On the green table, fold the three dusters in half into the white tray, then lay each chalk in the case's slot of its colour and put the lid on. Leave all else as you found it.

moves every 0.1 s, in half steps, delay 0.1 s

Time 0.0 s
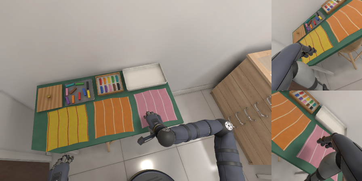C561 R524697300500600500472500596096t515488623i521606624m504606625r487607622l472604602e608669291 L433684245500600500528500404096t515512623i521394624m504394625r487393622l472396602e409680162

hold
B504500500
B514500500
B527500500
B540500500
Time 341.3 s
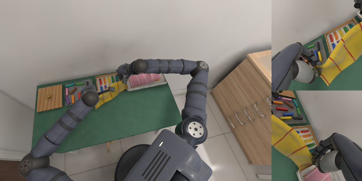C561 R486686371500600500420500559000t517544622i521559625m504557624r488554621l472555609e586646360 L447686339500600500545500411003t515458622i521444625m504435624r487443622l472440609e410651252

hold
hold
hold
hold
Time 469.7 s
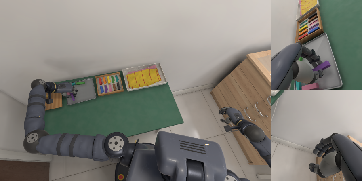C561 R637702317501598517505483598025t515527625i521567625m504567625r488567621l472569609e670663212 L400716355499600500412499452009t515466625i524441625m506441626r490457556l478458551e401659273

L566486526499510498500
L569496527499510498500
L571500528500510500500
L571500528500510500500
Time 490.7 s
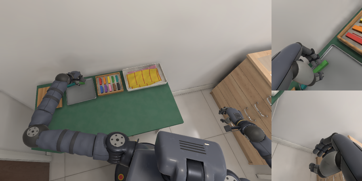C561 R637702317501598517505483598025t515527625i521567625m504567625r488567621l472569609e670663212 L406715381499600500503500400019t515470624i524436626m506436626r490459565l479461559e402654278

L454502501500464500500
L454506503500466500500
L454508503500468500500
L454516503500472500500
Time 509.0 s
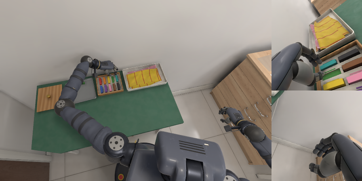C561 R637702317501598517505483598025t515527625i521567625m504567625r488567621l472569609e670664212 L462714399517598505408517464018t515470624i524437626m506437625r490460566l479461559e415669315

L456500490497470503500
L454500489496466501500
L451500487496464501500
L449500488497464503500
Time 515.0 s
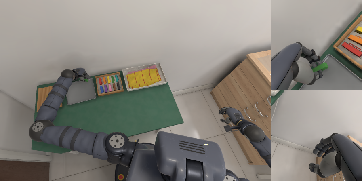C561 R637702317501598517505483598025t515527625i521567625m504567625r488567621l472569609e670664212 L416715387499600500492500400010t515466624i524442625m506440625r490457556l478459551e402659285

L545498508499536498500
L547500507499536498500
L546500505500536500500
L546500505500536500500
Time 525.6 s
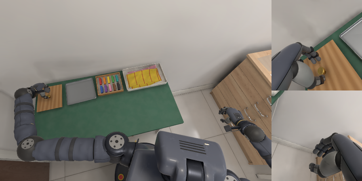C561 R637702317501598517505483598025t515527625i521567625m504567625r488567621l472569609e670663212 L357716356500600500525500403037t515479624i524427626m507427625r490460566l479461559e401653266

L496512499
L500506500
hold
L500500500
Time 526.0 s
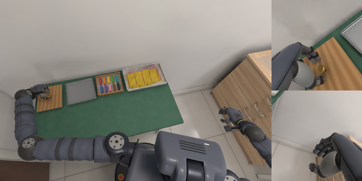C561 R637702317501598517505483598025t515527625i521567625m504567625r488567621l472569609e670663212 L356718356500600500525500403037t515479624i524427626m507427625r490460566l479461559e401654266

hold
hold
L500504500
L500510500t500499500i500501500m499501500
L500512500
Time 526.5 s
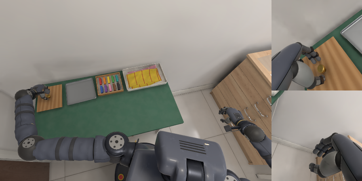C561 R637702317501598517505483598025t515527625i521567625m504567625r488567621l472569609e670663212 L356719356500600500525500403037t515479624i524427626m507427625r490460566l479461559e401655266

L500514500t500498500i499502500
L500512500t500499500i500501500m500501500
L500506500
L499502498
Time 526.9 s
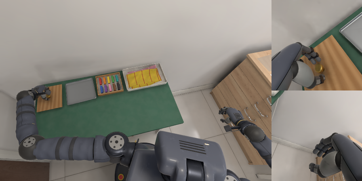C561 R637702317501598517505483598025t515527625i521567625m504567625r488567621l472569609e670663212 L356721356500600500525500403034t515478624i524429626m506428625r490460566l479461559e401655267

hold
hold
L500500500t500495500i500506500m500505500
hold
Lt500495500i500506500m500505500
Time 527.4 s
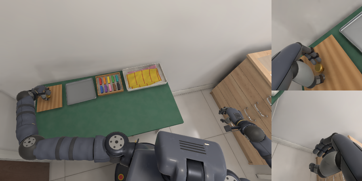C561 R637702317501598517505483598025t515527625i521567625m504567625r488567621l472569609e670663212 L356721356500600500525500403029t515475624i524432626m506431625r490460566l479461559e401655267

Lt500496500i500506500m500505500
Lt500496500i500506500m500505500
Lt499496500i499507500m500505500
Lt500501500i499501499m500505500
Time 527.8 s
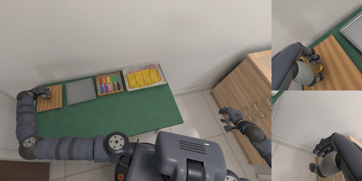C561 R637702317501598517505483598025t515527625i521567625m504567625r488567621l472569609e670663212 L356721356500600500525500403019t515471625i525438626m506437625r490460566l479461559e401655267

Lt500497500i499504499m500501500
Lt501487496i499509497m500504498r500500499l500500499
Lt502479493i498512496m500507496r500500497l500500497
Li498512496
Lt502481494m500508497r500500497
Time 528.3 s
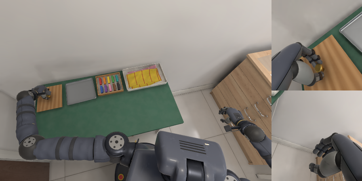C561 R637702317501598517505483598025t515527625i521567625m504567625r488567621l472569609e670663212 L356721356500600500525500403016t515470624i524439626m506439625r490460565l479460558e401655267

Li498512496r500500497l501499498
Ll501499498
Lr500500497l501499498
L500498500r500500497l500500498
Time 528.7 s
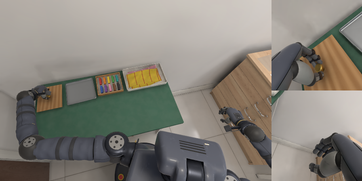C561 R637702317501598517505483598025t515527625i521567625m504567625r488567621l472569609e670663212 L356721356500600500525500403015t515470624i525439626m506439625r491460561l479460555e401655267

L500492500
L500484500r499499498l500500498
L502474499i497512496
L506466500
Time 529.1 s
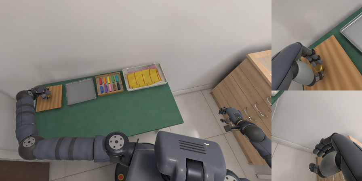C561 R637702317501598517505483598025t515527625i521567625m504567625r488567621l472569609e670663212 L356720356500600500525500403015t515470624i525439626m506439625r490460558l479460553e401655267

L515464501500502500500t503480493r500499499l500499499
L527466503500508500500t503478493i497514496m499509496
L544472504500512500500t503475491i497515495m499510495r500499499
L555476506500516500500t503474490i497516494m499511495r500499499
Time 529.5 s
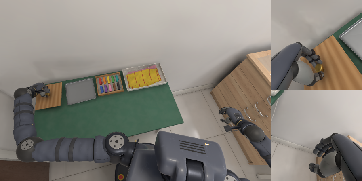C561 R637702317501598517505483598025t515527625i521567625m504567625r488567621l472569609e670663212 L359713356500600500523500403015t515470624i524439626m506439625r490459557l478459551e401653265

L564478507500518500500
L568480506500520500500m500509496r500499499
L565486509499524498500t504474490
L558492514499526498500
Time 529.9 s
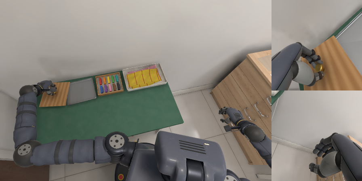C561 R637702317501598517505483598025t515527625i521567625m504567625r488567621l472569609e670663212 L372708358499600500509500400014t515469624i525439626m505441624r490458556l478458551e402650261

L555494517500528500500
L555498517500528500500
L555498517499528498500
L553498518499528498500
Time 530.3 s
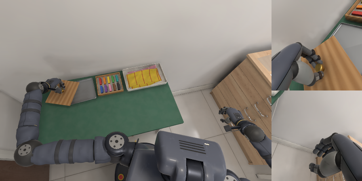C561 R637702317501598517505483598025t515527625i521567625m504567625r488567621l472569609e670663212 L385708361499600500489500401014t515469624i525439626m506441624r490457556l478458551e402652262

L552498516502528499500
L552500516502530499500
L552500516500530500500
L553498518500528500500
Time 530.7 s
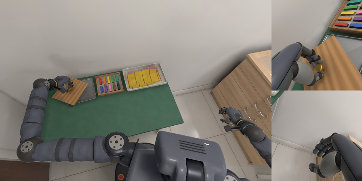C561 R637702317501598517505483598025t515527625i521567625m504567625r488567621l472569609e670663212 L397708365499600500467500406014t515469624i525439626m506441624r490457556l478458551e401654266

L553498518499528498500
L552498516499528498500
L552498516500528500500
L554498515500528500500
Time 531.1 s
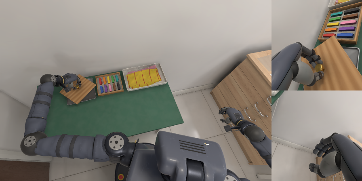C561 R637702317501598517505483598025t515527625i521567625m504567625r488567621l472569609e670663212 L408708369500600500447500415014t515469624i525439626m506441624r490457556l478458551e401656271

L552498516500528500500
L552498516500528500500
L553498518500528500500
L553498518500528500500
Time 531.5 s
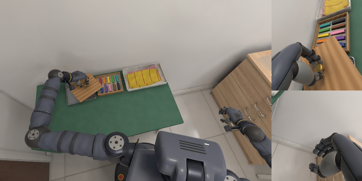C561 R637702317501598517505483598025t515527625i521567625m504567625r488567621l472569609e670663212 L420708372499600500430500429014t515469624i525439626m506441624r490457556l478458551e401658279

L552500516499528498500i496517493
L552500516499528498500
L552498516500528500500
L554498515500528500500
